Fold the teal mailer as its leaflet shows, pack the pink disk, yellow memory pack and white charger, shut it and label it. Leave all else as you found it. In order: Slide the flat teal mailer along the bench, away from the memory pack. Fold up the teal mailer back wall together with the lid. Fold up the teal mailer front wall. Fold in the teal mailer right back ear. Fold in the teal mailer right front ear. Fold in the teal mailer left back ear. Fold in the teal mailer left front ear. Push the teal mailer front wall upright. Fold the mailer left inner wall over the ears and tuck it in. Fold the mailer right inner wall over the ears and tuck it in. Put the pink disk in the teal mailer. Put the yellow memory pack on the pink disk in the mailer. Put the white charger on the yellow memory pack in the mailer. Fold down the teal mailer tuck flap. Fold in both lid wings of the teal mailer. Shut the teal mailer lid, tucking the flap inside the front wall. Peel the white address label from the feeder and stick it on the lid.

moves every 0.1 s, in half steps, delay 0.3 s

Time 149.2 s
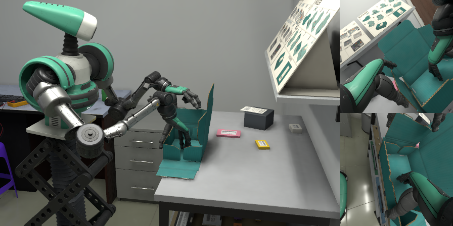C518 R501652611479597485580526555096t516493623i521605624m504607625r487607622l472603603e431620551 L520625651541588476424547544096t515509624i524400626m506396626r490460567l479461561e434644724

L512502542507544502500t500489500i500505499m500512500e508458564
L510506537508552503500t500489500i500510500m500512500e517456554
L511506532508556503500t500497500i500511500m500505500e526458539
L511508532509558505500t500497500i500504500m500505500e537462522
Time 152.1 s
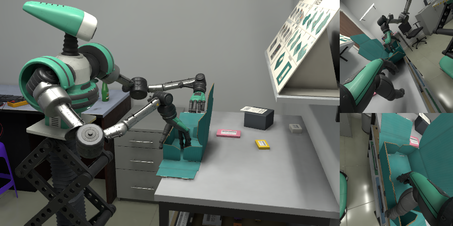C518 R501652611479597484579526555096t516493623i521605624m504606625r487607622l472603603e431621551 L528648693493594467519534592050t515486624i523421625m506421625r490460566l479461559e459621736

Rm502495502 L497496482
L494488453500502500500
L490474437
L489458440
L488450442
Rt500501501 L487452441
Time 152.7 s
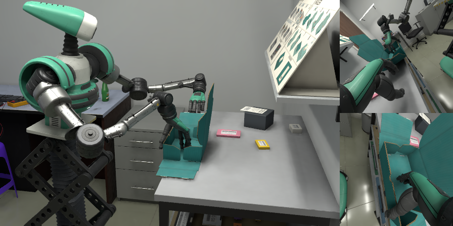C518 R501652611479597484579526555096t516493623i521605624m504607625r487607622l472603603e431621551 L527646687493594467520534592050t515486624i523421625m506421625r490460566l479461559e459622734

L486458437
L484466433
Rt500501500 L485476429498500501500
L485486429
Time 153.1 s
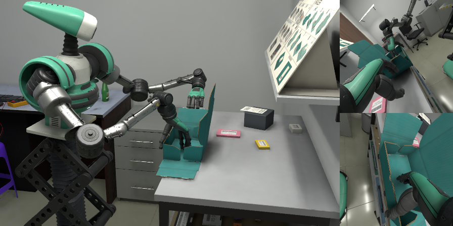C518 R501652611479597484579526555096t516492623i521605624m504607625r487607622l472603603e431621551 L525637676493594467520534592050t515486624i523421625m506421625r490460566l479461559e460622732

Rt500500499 L486494432
L487500441m501499501
Rt499500500 L488512449
Rt499497500m501495502 L491524454502500499500m501497501
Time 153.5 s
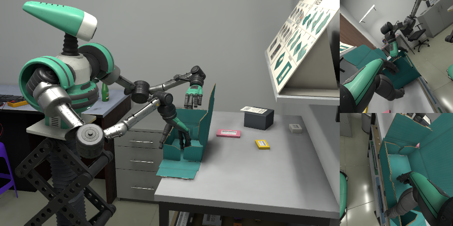C518 R501652611479597484579526555096t516492623i521605624m504607625r487607622l472603603e431621551 L521632659492594467520534592050t515486624i523421625m506422625r490460566l479461559e462624725

Rt499496500 L493534460510500498500
L493540466519500495500m500497500
Rt500498500 L494540474533500491500i501497500
L497540482544500491500
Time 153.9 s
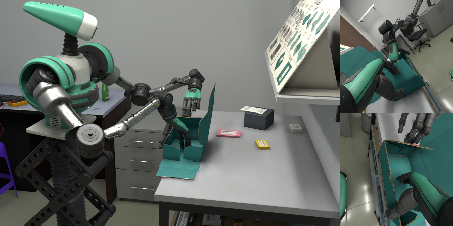C518 R501652611479597484579526555096t515490623i521605624m504606625r487607622l472603603e431621551 L519635648493595468520532592048t515486624i523423625m507422625r490460566l479461559e463626721

L501528491538500492500i500499500
Rt500501500 L501514497519500495500i500501500m499498501
hold
Li500501500
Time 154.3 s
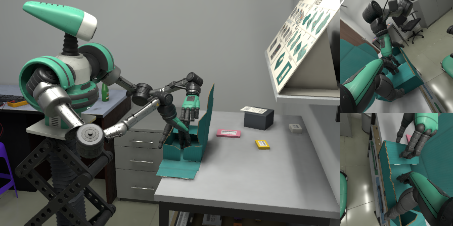C518 R501652611479597485579526555096t515487623i521605624m504607625r487607622l472603603e431621551 L518643644498600493522507597051t515486624i524420625m507420625r490460566l479461559e466624718

hold
Rt499501500 L502504499t500497500i500503500m500503500
L503508501503498501500t500495500i500505500m500505500
Rt499502500 L503512501i500505500m500506500
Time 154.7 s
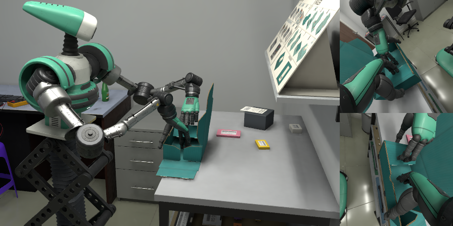C518 R501652611479597485579526555096t516488623i521605624m504606625r487607622l472603603e431621551 L518644645500600498522502598051t515486624i524420625m506418626r490460566l479461559e467623718

L503514503502500499500t500496500i499500500m500500499
Rt500502500 L501514504t500496500
Rt500502500 L501510504502500499500t500496500i500498500
Rt500503501m502495501 L501506504t500496500
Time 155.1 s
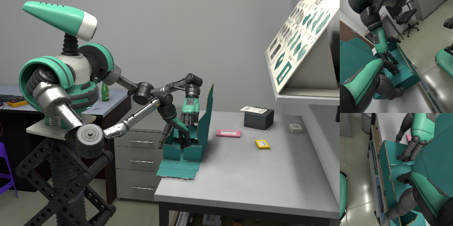C518 R501652611479597485579526555096t515489623i521605624m504607625r487607622l472603603e431621551 L518645645500600499521501598044t515482624i524424625m506421626r490460566l479461559e466624718

L503504503t500496500
L501504504t500496500
L501504504t500496500
L501504504t500496500
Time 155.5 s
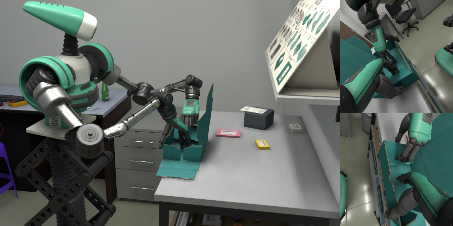C518 R501652611479597485579526555096t515491623i521605624m504606625r487607622l472603603e431621551 L518647645500600500521500598042t515478625i524421625m506420625r490460566l479461559e466624719

L501504504t500496500
Rt499500500 L501504504t500496500i500501500
Rm501494502 L502504506
Lt500495499i499504500m500503500
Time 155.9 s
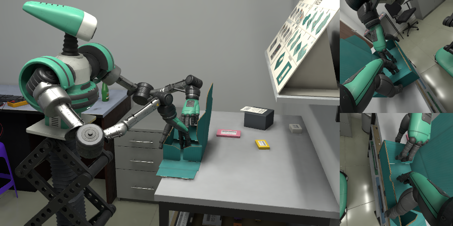C518 R501652611479597484579526555096t516492624i521605624m504607625r487607622l472603603e431621551 L519647646500600500521500598038t515473625i524421625m506419625r490460566l479461559e466624719

Rt500501500 L501502504t500495498r500500499l500500499
L501502504i499505500m500504500r500500498l500500498
Lt500496499
Lt500497499i500505499
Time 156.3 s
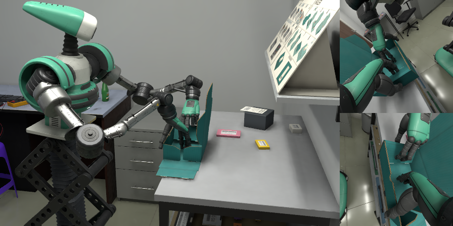C518 R501652611479597485579526555096t515491623i521605624m504607625r487607622l472603603e431621551 L519647647500600500521500598035t515469625i524420625m506419625r490460566l479461559e466624719

Lr500499499
Ll501500499
Rm501494503
hold
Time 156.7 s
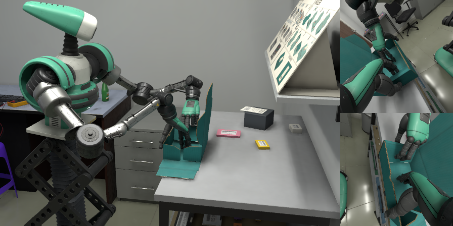C518 R501652611479597485579526555096t516492623i521605624m504607625r487607622l472603603e431621551 L519648647500600500521500598031t515467623i524421626m506421625r490460564l478461558e466624720

hold
Rm501494502
hold
Rm501494501
Lm500503499
hold
L501502502
L501504502m500502500
L503506501
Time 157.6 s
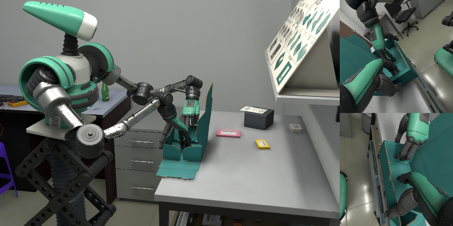C518 R501652611479597485579526555096t516492623i521605624m504606625r487607622l472603603e431621551 L519648647500600500521500598030t515467623i524422625m506421625r490459563l479461557e466624720

L502508499
L500508500
hold
hold
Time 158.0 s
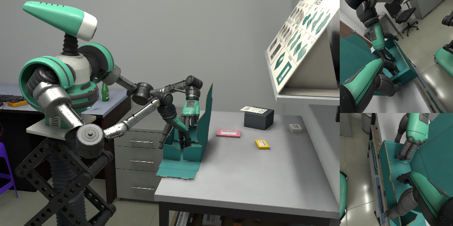C518 R501652611479597485579526555096t516492623i521605624m504606625r487607622l472603603e431621551 L519648647500600500521500598029t515466623i524423625m506422625r490459563l479461557e465624720

Lt501498500
Lr500500499
Lm500501499
Lt500497499i500503500m500502499
Lt500496499i500504500m500503499
Lt501495499r500500499l500499499
Lt501494499i500504500m500503500
